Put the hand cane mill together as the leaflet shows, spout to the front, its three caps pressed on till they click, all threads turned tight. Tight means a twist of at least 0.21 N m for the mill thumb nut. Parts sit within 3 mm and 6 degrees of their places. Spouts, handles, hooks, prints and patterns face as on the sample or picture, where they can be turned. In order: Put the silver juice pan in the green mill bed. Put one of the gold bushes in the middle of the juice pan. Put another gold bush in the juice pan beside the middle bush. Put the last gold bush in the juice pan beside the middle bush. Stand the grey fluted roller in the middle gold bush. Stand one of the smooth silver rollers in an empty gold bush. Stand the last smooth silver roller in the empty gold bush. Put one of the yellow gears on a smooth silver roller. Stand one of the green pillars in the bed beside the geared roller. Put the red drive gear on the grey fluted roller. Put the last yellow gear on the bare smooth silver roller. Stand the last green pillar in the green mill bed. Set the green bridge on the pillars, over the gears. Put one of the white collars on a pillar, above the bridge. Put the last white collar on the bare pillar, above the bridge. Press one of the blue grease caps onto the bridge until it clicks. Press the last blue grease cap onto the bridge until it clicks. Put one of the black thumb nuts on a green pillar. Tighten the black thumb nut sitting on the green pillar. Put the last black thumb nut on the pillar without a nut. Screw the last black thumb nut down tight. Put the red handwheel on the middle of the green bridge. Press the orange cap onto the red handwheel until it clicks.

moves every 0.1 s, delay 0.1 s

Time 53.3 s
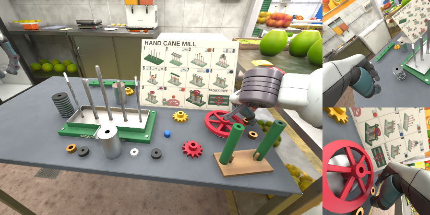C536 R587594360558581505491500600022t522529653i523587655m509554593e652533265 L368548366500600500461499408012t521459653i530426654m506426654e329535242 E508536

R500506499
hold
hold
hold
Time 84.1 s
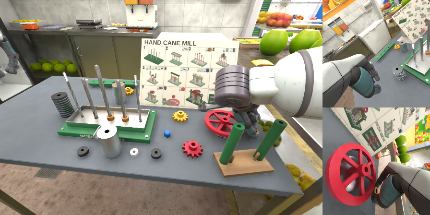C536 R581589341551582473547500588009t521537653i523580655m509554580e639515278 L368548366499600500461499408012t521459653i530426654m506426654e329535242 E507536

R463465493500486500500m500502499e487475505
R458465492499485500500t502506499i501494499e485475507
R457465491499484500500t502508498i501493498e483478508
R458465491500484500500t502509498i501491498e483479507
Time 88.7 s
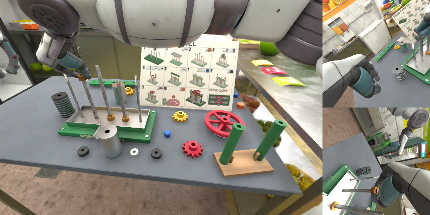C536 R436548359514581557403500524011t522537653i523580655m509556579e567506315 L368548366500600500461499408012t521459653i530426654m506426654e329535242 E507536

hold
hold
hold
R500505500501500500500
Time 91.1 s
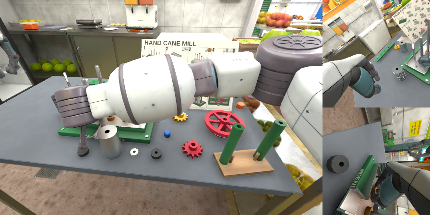C536 R436590359517568572403500524010t522537653i523580655m509556579e564529319 L368548366500600500461499408012t521459653i530426654m506426654e329535242 E507536

Rt500503499i500497499
Rt499500500i500499500
R500499501t500499500i500501500
hold
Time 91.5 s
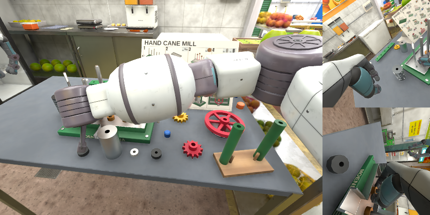C536 R436590359517568572403500524012t522536653i523581655m509556579e564529319 L368548366500600500461499408012t521459653i530426654m506426654e330535242 E507536

Rt500499500i500501500
Rt500499500i500502500
Rt500496500i499503500
Rt500497500
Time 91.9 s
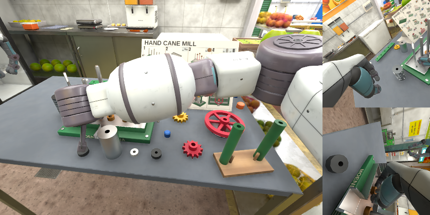C536 R436590359517568572403500524014t522535653i523582655m509556579e564529319 L368548366500600500461499408012t521459653i530426654m506426654e329535242 E507536

Rt500497500i500502500m500499505
Rt500498500i500501500m500500507
Rm500500507
Rm500500507
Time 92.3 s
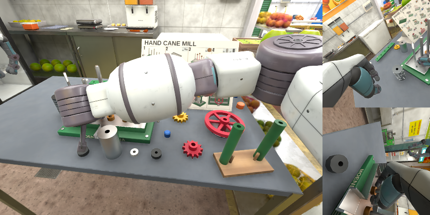C536 R436590359517568572403500524018t522532653i523585655m509555585e564529319 L368548366500600500461499408012t521459653i530426654m506426654e329535242 E507536

Rm500499506
hold
hold
Rm499500502 Lt500501500i500497501
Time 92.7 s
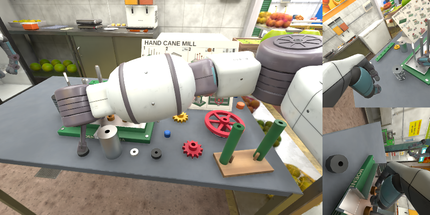C536 R436590359517568572403500524018t522531653i523585655m509554591e564529319 L368548366500600500461499408012t521459653i530426654m506426654e329535242 E507536

Lt500513502i501483504m500491502
Lt500532503i502466504m501473504
Lt500544501i503459501m502463504
Lt500542496i503462496m503462500
Lt500527495i502476495m503468496
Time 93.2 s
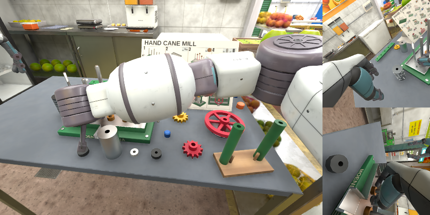C536 R436590359517568572403500524018t522531653i523585655m508554593e564529319 L368548366500600500461499408082t521494656i532388658m507395658e329535242 E507536

hold
hold
hold
hold
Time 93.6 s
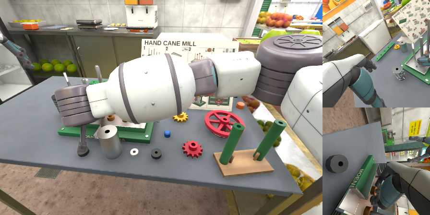C536 R436590359517568572403500524018t522531653i523585655m508554593e564529319 L368548366500600500461499408119t521513652i534371654m509370654e329535242 E507536

hold
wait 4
R499495494 L505504501501501502500t500495501i500503501m500501500
R498488487 L511508502503502504500t500491501i500507501m500505500
R501478479498503501500e497482498 L519514503504504507500t500489501i500510501m500508500
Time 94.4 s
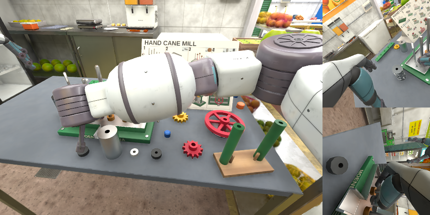C536 R435587356517568572403500524018t522531653i523585655m508554593e564527319 L370550366497600502460500408116t521509653i534374655m509371654e330535242 E507536

R508472474496506502500 L525519504505505510500t500489500i500511500m500511500
R520471474494510502500 L530522505506506512500t500489500i500510499m500511500
R531474479492513503500 L533524506507506513500t500489500i500510500m500511500
R536475482490515504500e523485494 L535526506507507514500t500493500i500510500m500511500
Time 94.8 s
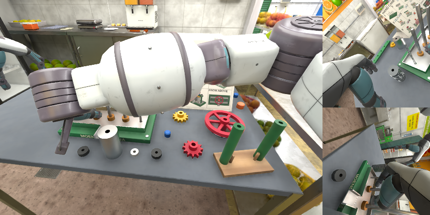C536 R443576345523574563407498536018t522531653i523585655m508554593e568520318 L381559369480597511453500412088t521495653i533388654m509385654e330536244 E507536

R538476483490516504500 L534526506507507513500t500493500i500506500m500511500
R538477483491516504500 L530524505507506511500i500505500m500505500
R539479485491515505500e529493492 L526521505507505510500t500500501i501500500m500500501
R541482488491515505500e530492490 L520515503505504507500t501491500i500505500m500503500
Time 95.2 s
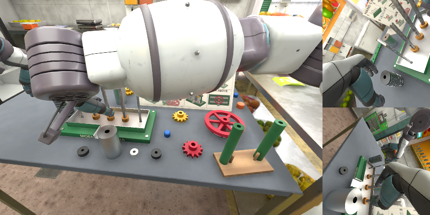C536 R460566337529584546417497556018t522531653i523585655m508554593e580515315 L393569372464590523445500416075t521489653i534395655m509393654e331536248 E508536

R543485491491516505500e534496488 L513509502503503504500t500499500i500502500m500502500e502502504
R545487493491516506500e537501488 L506504501502502502500t500495500i500503500m500504500e501503502
R547491495491516507500e541505486 Lt500503500i500499500m500501500e500503500
R548492500492516507500e543505483
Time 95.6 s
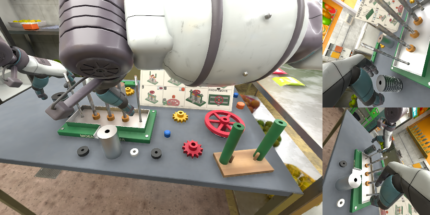C536 R479560333528592529433498574018t522531653i523585655m508554593e596515309 L397571372461588527443500418068t521485653i534397655m509397655e332536250 E507536

R549493502493515507500e545506480 Li500499500
R549492505494515508500
R548491507494516508500
R547489511495516508500
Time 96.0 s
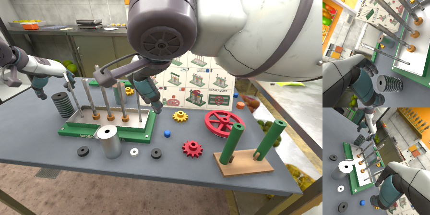C536 R499557334521597514451498587018t522531653i523585655m508554593e616520300 L397571372462588527443500418071t521487653i534396655m509396654e331536250 E507536

R546488513495515509500e538506473
R545487515496515509500e538506472
R544485516497515509500e532504473
R542487515497514508500e529504474
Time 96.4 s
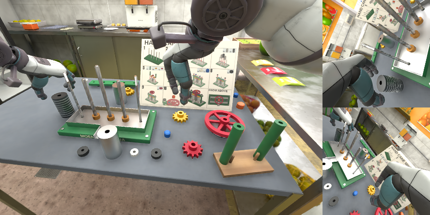C536 R518552340509599504473498596018t522531653i523585655m508554593e632523288 L397571372462588527443500418071t521487653i534396655m509396654e331536250 E508536

R538488514497512508500
R528492511498509506500
R518495507498506503500
R508497504499503501500
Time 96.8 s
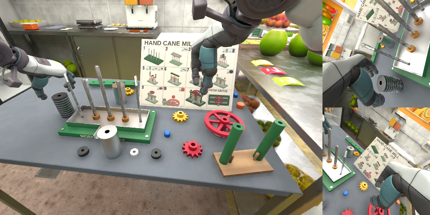C536 R531548345500600500486500599018t522531653i523585655m508554593e639525280 L397572373461588527443500418071t521487653i534396655m509396654e331536250 E508536

hold
hold
hold
L501505501t500498500i500502500m500502500
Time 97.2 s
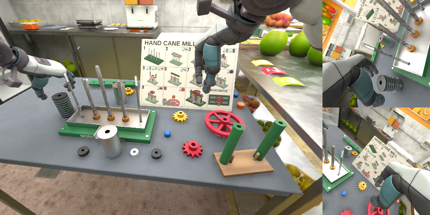C536 R531548345500600500487500599018t522531653i523585655m508554593e640525280 L397572373461588527443500418071t521487653i534396655m509396654e332536250 E507536

L502510501t500496500
L502513501t500487499i500506500m500506499
L501514501t500499500i500501500m500501500
L500512501
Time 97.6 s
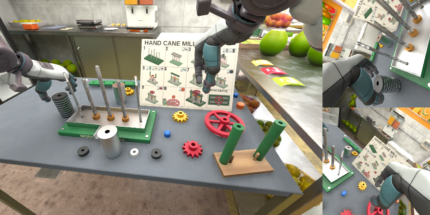C536 R531548345500600500487500599018t522531653i523585655m508554593e640525280 L397577373461588527443500418059t521480653i534401655m509401654e332537250 E507536

L500510500t500506500
Lt500503500
L500502500t500501500
hold
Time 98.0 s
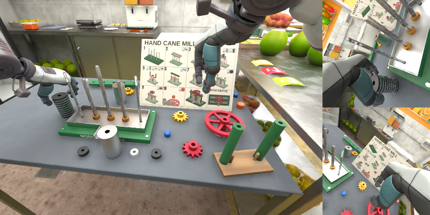C536 R531548345500600500487500599018t522531653i523585655m508554593e640525280 L397579373461588527443500418066t521485653i534399655m509399654e332537250 E507536

hold
Lt500496500i500504500m500503500
Lt500493500i500507500m500507500
Lt500490500i500510500m500510500
Lt500489500i500511500m500511500
Lt500499500i499500500m499500500
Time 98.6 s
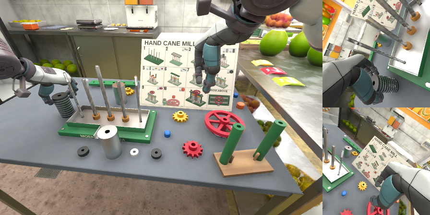C536 R531548345500600500487500599018t522531653i523585655m508554593e640525280 L397579373461588527443500418050t521479653i534408655m509409654e332537250 E508536

Lt501491499i499502500m500501499
Lt502480496i499507498m500505497
Lt502472493i499512497m500511496
Lt502475494i499512497
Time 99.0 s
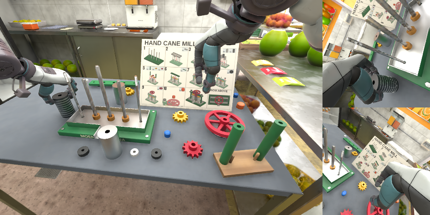C536 R531548345500600500487500599018t522531653i523585655m508554593e640525280 L397579373462588527443500418046t522475653i533408654m509410653e332537250 E507536

Lt502472493i499517497m499513497
hold
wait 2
L501491500
L501481500499499500500
